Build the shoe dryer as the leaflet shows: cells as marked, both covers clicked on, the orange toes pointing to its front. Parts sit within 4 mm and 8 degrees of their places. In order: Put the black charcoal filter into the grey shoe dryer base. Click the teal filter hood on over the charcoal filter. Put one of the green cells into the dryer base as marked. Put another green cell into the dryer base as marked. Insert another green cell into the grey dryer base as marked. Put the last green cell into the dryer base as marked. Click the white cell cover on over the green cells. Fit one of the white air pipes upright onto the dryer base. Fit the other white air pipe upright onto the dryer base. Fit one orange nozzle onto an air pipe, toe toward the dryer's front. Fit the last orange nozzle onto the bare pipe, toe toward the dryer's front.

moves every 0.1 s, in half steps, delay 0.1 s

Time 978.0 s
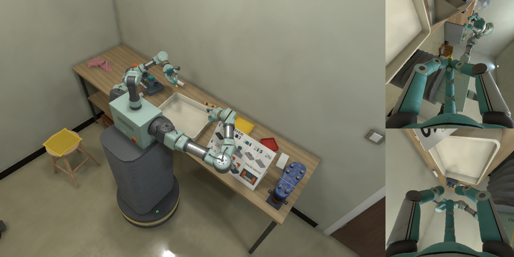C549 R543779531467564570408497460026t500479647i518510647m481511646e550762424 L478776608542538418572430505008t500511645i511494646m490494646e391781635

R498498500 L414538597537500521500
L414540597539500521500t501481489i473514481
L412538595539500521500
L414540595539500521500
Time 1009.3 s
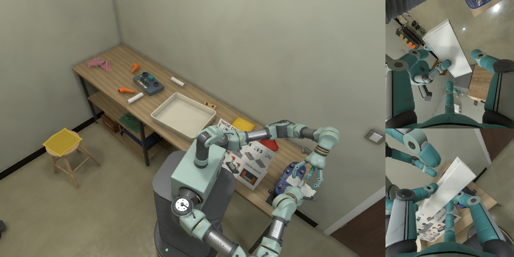C549 R644767390565551557474585454022t500466647i500508645m487507642e567754301 L650756399471583453564553555092t500554647i547473647m453473647e638749474

Rt500536481m506482492 B499500501
B495501504
B489502508
B483502513
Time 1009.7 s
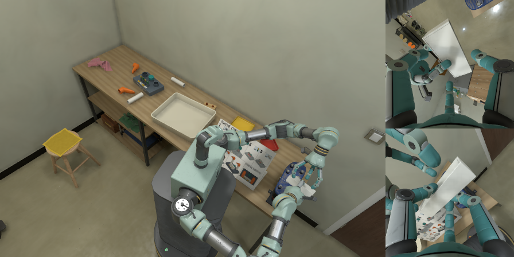C549 R644767392564551558474585454022t500466646i500508645m487507642e567754303 L649757401471583453563553556092t500554647i547473647m453473647e635749477

L490494505 B477503518
B471504522
Ri492471484m506482493 B466504526
B461505530
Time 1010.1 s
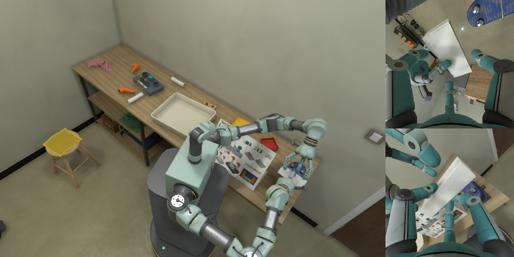C549 R634767408560551562477585452022t500466646i500508645m487507642e564754313 L639756416475583451560553560092t500554647i547473647m453473647e621749491

B457505534
B452506537
B447506541
B443507544
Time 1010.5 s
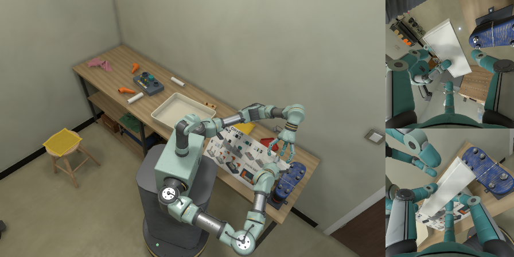C549 R618767432553551568483585450022t500466646i500508645m487507642e557754330 L622756441480583448553554566092t500554647i547473647m453473647e595749513

B439506547
B436507549
B433507551
B431507553
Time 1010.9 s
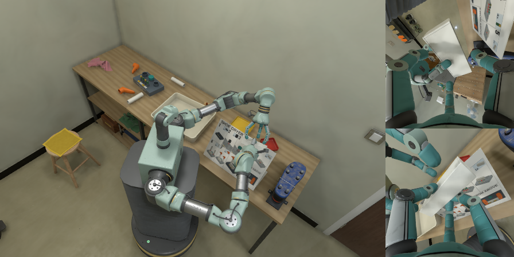C549 R591767461543551575490585448022t500466646i500508645m487507642e546754351 L593756470488583446543554573092t500554647i547473647m453473647e557749538

B428507555
B427507557
B426507557
B425507558
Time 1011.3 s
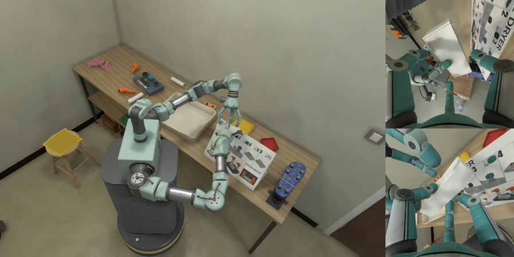C549 R555767489530551581499585447022t500466646i500508645m487507642e529754373 L556756499497583445530554579092t500554647i547473647m453473647e510749559

B425508558
B425507558
Ri493471485m507482492 B426507557
B427507556
